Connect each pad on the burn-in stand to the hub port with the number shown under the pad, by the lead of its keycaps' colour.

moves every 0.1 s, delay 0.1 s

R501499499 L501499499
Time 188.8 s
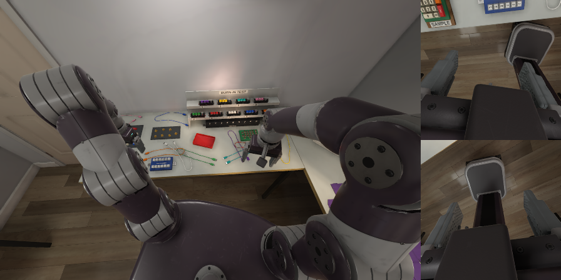C553 R547631325500600500597500477094e552530270 L414645348501600499597499477094e440539307

B503499499
B510495497
B519489494
B529484492
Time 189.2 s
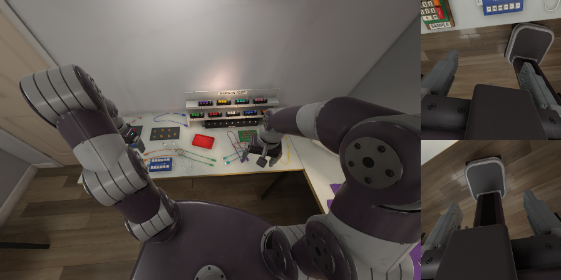C553 R547630325501600501597499477094e552530271 L414645349501600500597499477094e440539307

B537480489
B545475487
B551472485
B556469483
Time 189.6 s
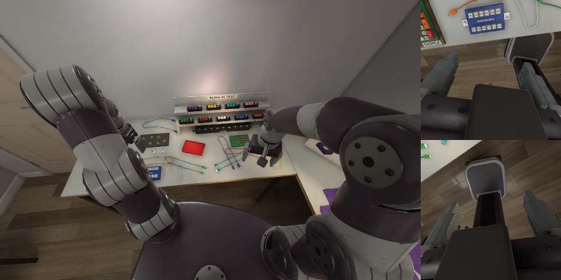C553 R547630325500600501597500477094e550530269 L414645348501600499597499477094e438539305

B558468482
B560466482
B558468483
B557468483
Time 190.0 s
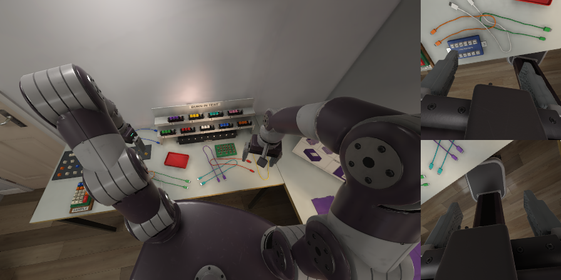C553 R547630324500600500597500477094e549530267 L414645348501600499597499477094e437539303

B553470484
B548474485
R500499497 B541478487
B533482490
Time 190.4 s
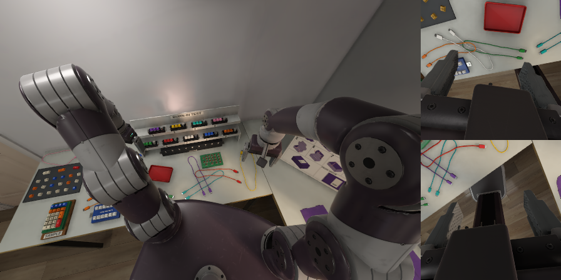C553 R547631324500600500597500477094e549530267 L413645348500600499597499477094e437539304

B524487493
B515492496
hold
hold
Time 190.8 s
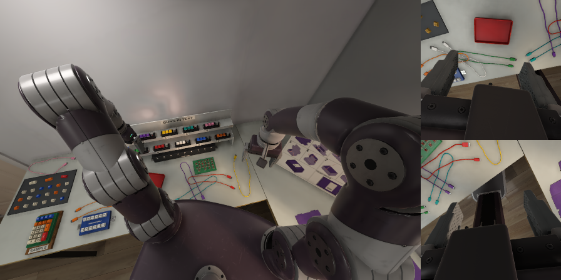C554 R546631324500600500597500477094e550530268 L413645347500600499597499477094e439539305

hold
hold
hold
hold
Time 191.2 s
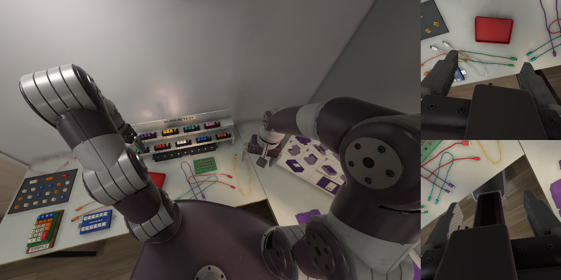C553 R547630325500600500597500477094e552530271 L414645348501600499597499477094e440539307

hold
hold
hold
R502508505500498500460 L513502501500500500460
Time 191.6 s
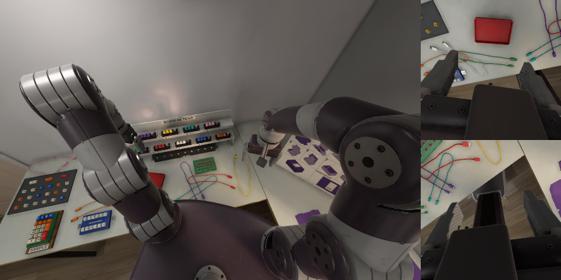C553 R547630325500600500597500477094e552530270 L414645348501600499597499477094e440539307

R505519514501497500460 L527505505500500500460
R508530522501495500460 L540509510501499500460
R509536528501494500468 L548511512501499500471
R509540530502493500500 L553512513
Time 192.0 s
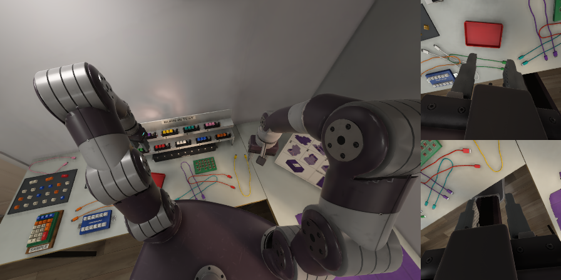C553 R549640332500600501598500483028e552533279 L426648351500600500597500478028e444539309

R509540530502493500500 L554512512501499499500
R509540530502493500500 L554513511
R509541530502493500500 L554513511
R509541531503493500500 L554512512501499499500
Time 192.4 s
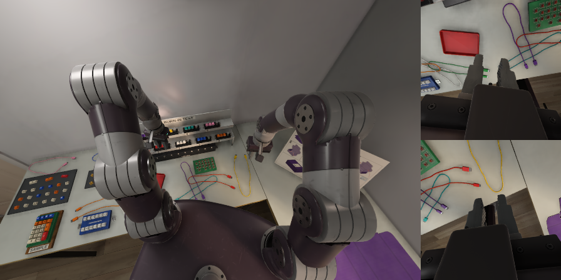C553 R552657345500600502600500493022e553544298 L448654356500600500598500479024e453540314

R509541531503493500500 L554512512
R509541531502493500500 L555513511501499498500
R508541530502493500500 L555512512
R508541530503493500500 L554512512501499499500
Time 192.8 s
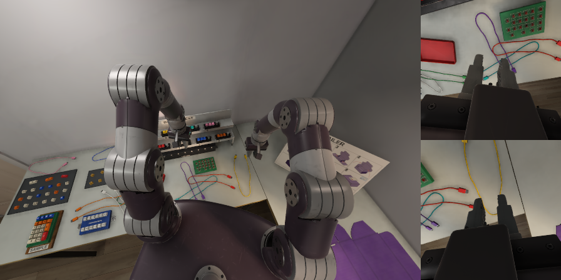C553 R556675358500600503600500503022e555560313 L470660361500600501598500480024e465544319

R508542530503493500500 L554512512501499499500
R508542529502493500500 L555513512
R508539527502494500500 L554513512501499498500
R506533522503495500500 L553512512
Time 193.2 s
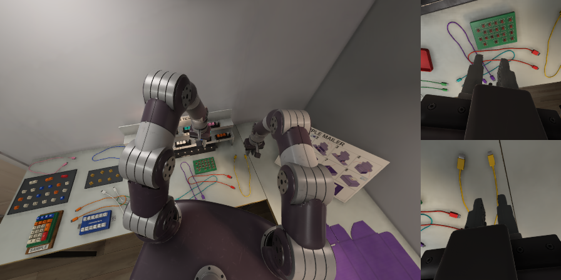C553 R559693371499600505599500513022e557579323 L493665366500600501598500481024e477551325

R504525517503496500500 L551512511
R502513509502497500500 L543510509501500499500
R501504503 L533507507
L518503503501499499500
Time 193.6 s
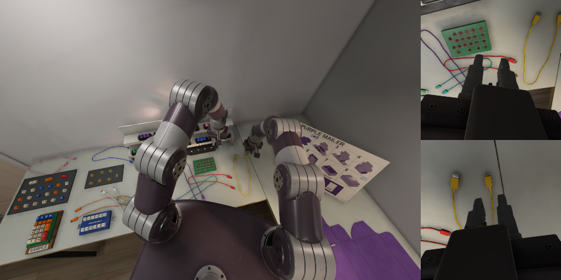C553 R561702377498600507598500518022e558592327 L512670370500600502598500482024e489559328

hold
hold
hold
hold
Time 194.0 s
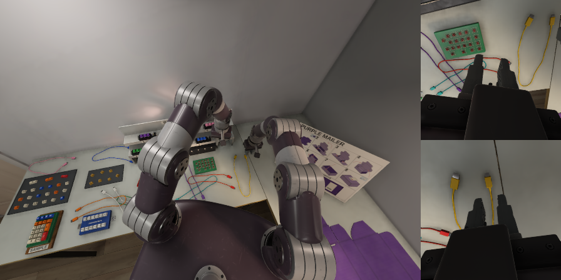C553 R561702377499600507598500518022e559592327 L515671371501600503599500483024e492561329

R500499499
R500498499
hold
R500498498 L499498498
hold
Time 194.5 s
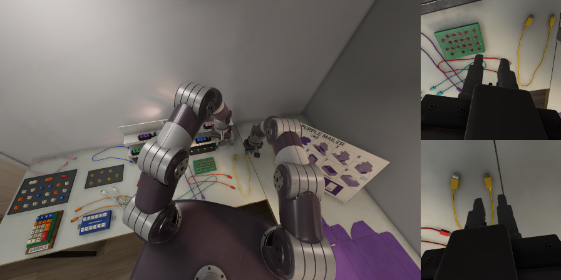C553 R561702377499600507598500518022e559592327 L515671371501600503599499483024e492561329

hold
hold
R498512501500501500495
R497525502
R497531502
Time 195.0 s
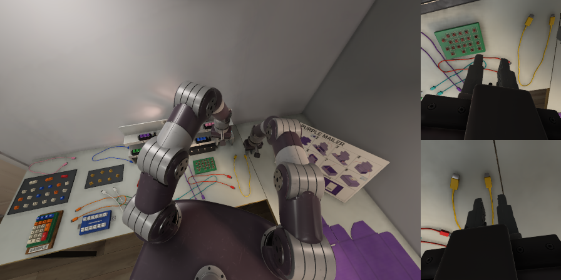C553 R561703377499600507598500518016e559593328 L515670371501600503599499483024e492561329

R498530502
R499523500
R500515499
R500510499
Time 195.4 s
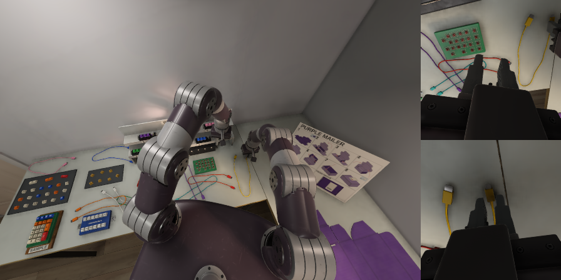C553 R560716378499600507598500517017e558605329 L515670370501600503599499483024e492561328

R500507499
R500504499
hold
hold
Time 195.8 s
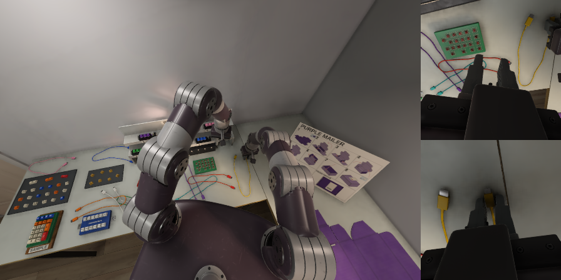C553 R560719378499600507598500517017e558609329 L515670371501600503599499483024e492561328

R499499499500500500483
hold
hold
R500499499
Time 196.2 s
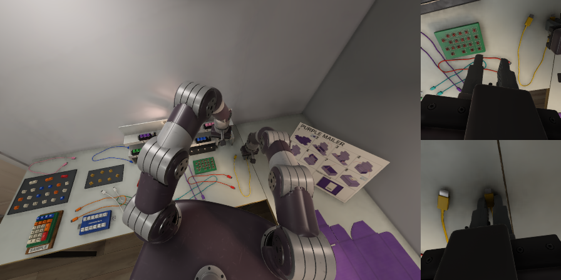C553 R560719378499600507598500517011e558609329 L515670371501600503599499483024e492561328

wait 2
R500488499
R500476498 L502500499
R503467493 L510504500501501500500
R508464487499500500500 L519511502502503500500
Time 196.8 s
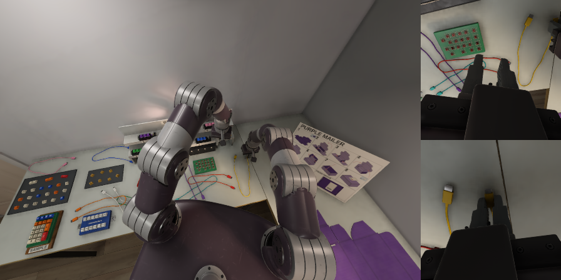C553 R560713377499600507598500517011e558604329 L516671371501600503598499483024e492561328

R516466477 L530518505503505499500
R523470466498500500500 L537524508503505499500
R529474458 L538529508504505499500
R531476456497500499500 L535534506504506499500
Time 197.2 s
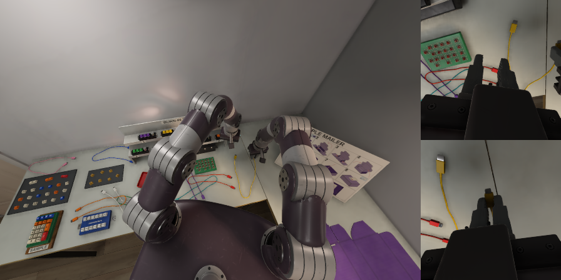C553 R568700367498600507598500517011e562587325 L529680374502600506597500476024e500570330

R530477455 L529538505504506498500
R528478457 L523539505504505498500
R524481464498500500500 L517534504504505498500
R518486472 L512526502503504498500
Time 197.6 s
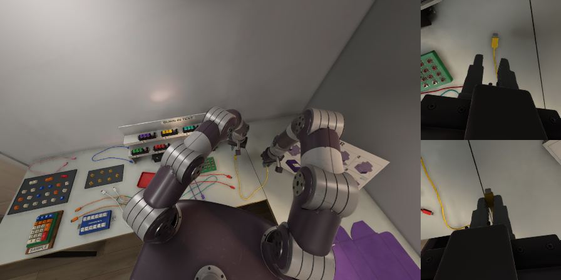C553 R580691349499600505599500517011e571572316 L541696376503599511595500469024e508586332

R510492483498499499500 L506515501
hold
L499500499
hold
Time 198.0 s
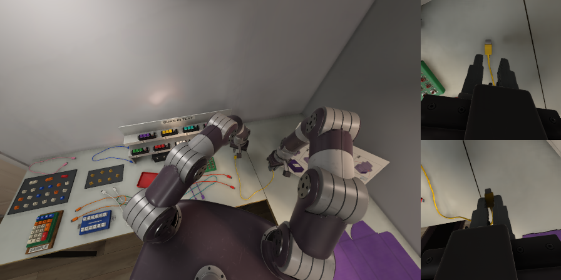C553 R584688343500600503598500518011e574568312 L543701377505599513594499466024e510593333

L499499499
hold
L498507499500496500500
L497523498500489500500
L497536497500486500500
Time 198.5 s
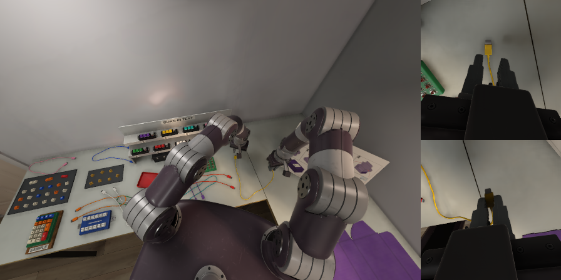C553 R584688343500600503598500518011e574568313 L543703377505599513595499468024e510594333

L497539498501489500500
L498533499501494500500
L499522499
L499513499
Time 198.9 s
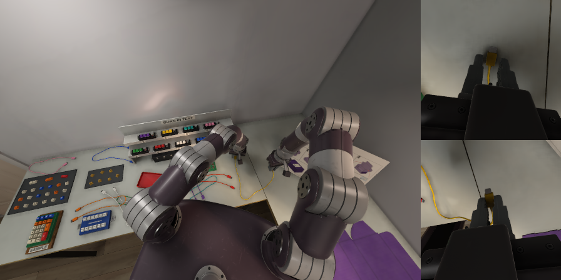C553 R584688343500600503598500518011e574568312 L542718376502599513599500483024e511609333

L499509499
L499508499500500499500
L499509499500500499475
hold
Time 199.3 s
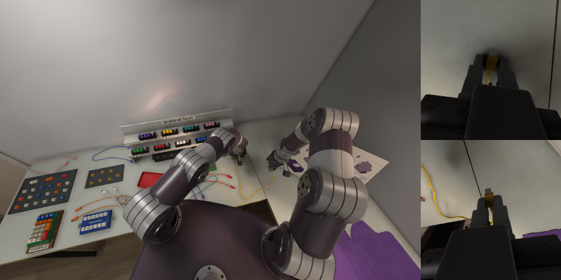C553 R584688344500600503598500518011e575568314 L543720377502599514599500483025e512612334

hold
hold
hold
hold
R500499500 L500495498
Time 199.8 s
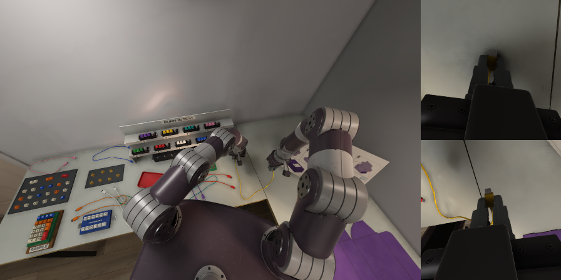C553 R584688344500600503598500518011e575568314 L543720377502599514599500484013e512612334

R499498498500501500500 L499480498500500500500
R497491488500504500500 L498464495
R494483477501509500500 L496457488500501502500
R492476468502513500500 L495454483501502502500
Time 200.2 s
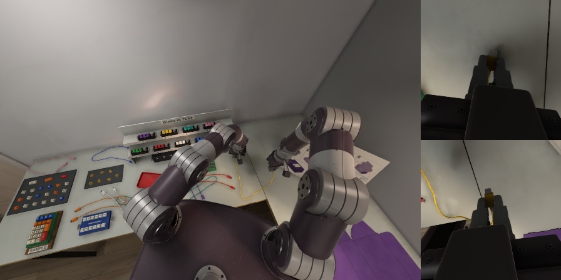C554 R583687341500600503599500516011e573566310 L542713375502599514599500484013e511603332

R492472466501516500500 L494452480500502502500
R497469478501518500500 L493453478499502502500
R503469492501518500500 L494453478499502503500
R507473505501515500500 L494454478500501503500
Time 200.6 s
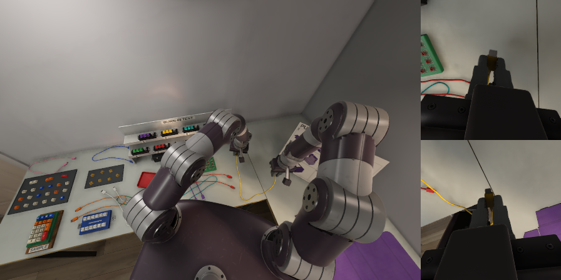C553 R581676331501600506600500493011e572554302 L540694368501599515598502481013e510583328

R508479512500511500500 L492454477500501503500
R505488510500506500500 L488457476500502502500
R501495504 L485459477500502502500
L484467480499501502500
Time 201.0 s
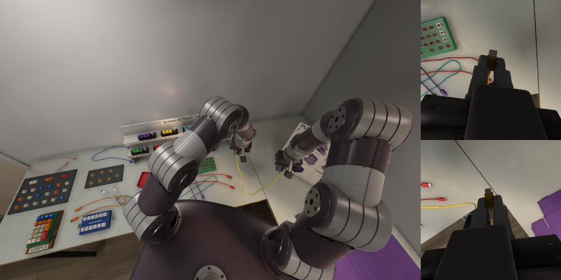C553 R584667334502600506597500477011e571549297 L537675359498599516598505478013e506564319

L485476484499501502500
L490487491
hold
hold
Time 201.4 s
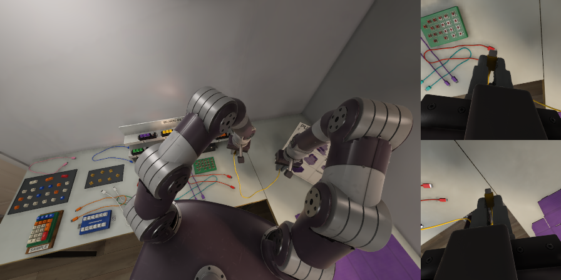C553 R585667334502600507597500476011e571549298 L532665353497599516597507477013e502555313

hold
hold
hold
R498499499
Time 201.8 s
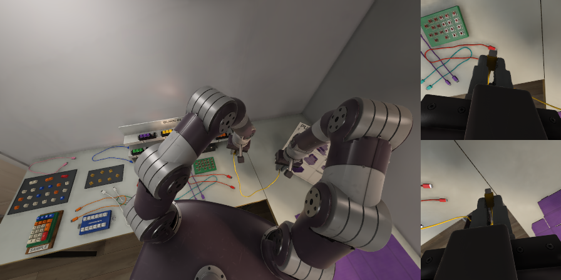C553 R584667334502600507597500477011e571549297 L531665353496599515597507477013e501555313

R498499499 L498499499
hold
hold
hold
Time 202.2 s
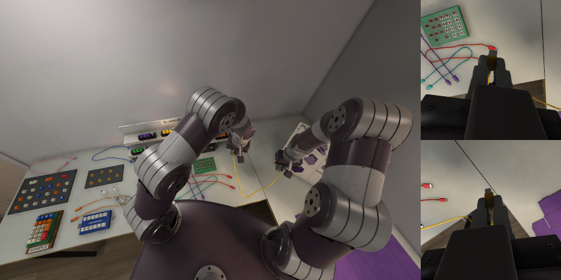C553 R584667334502600507597500477011e571549297 L531665353496599515597507477013e501554313

hold
B500502504
L499499499 B500509514
B501519530
B501528545
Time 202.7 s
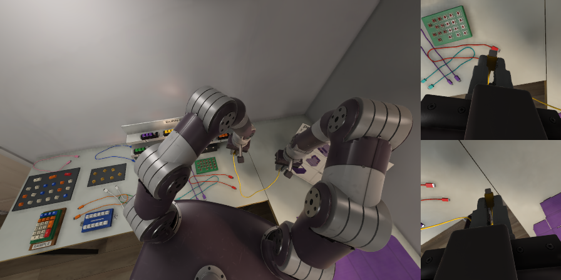C553 R583667334501600507597501477011e570549297 L530665353496599516597508477013e501555313

B500536557
B499541566
B499543571
B500543571
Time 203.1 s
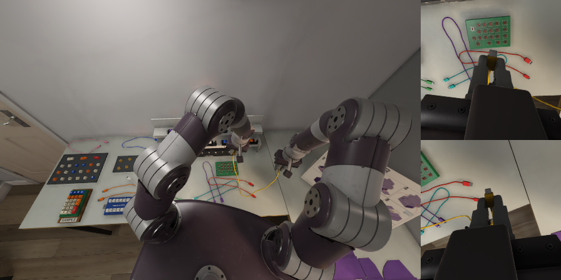C553 R584667333502600506597500477011e574549294 L531665353497599515597507477013e505554312

B500542567
B500537560
B500531550
B500522536
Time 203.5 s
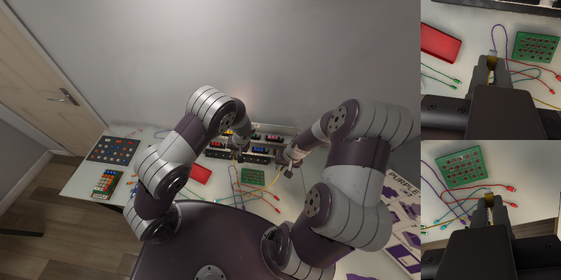C553 R585667333502600506597500476011e574549295 L532665352497599515597507477013e505554312

B500513521
hold
hold
hold
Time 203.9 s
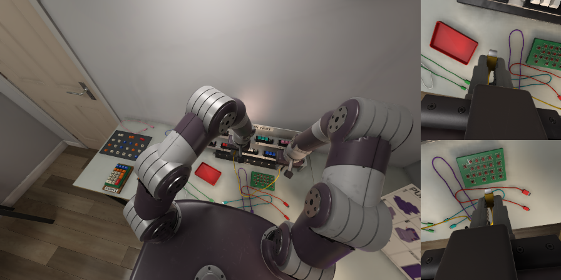C553 R585667334502600507597500477011e572549297 L532665353497599515597507477013e502554313

hold
hold
hold
hold
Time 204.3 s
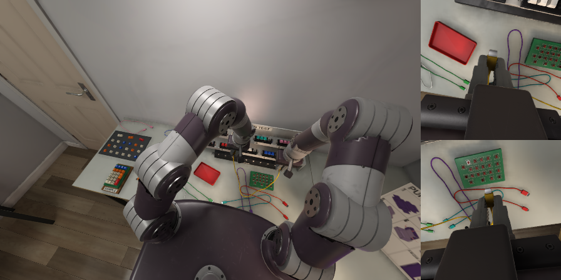C553 R584667334502600507597500477011e571549297 L531665353496599515597507477013e501554313

hold
hold
hold
hold
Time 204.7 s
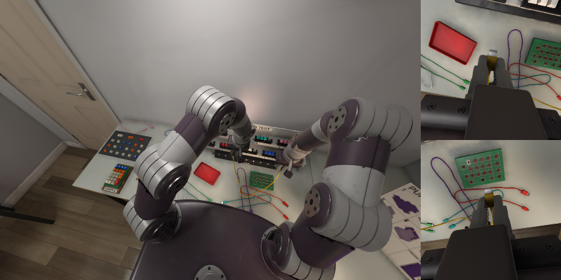C553 R584667334502600507597500477011e571549298 L531665353496599516597507477013e501554313

L499511501
L500525502
L501539504
L501546505
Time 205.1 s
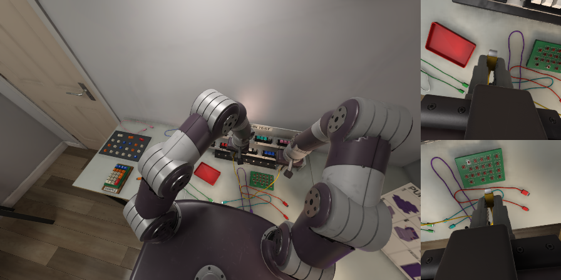C553 R584667334502600507597500477011e571549298 L532672354496599515597507477013e504558315

L501551505501500500500
L501552506
L501552506501501500500
L501548507
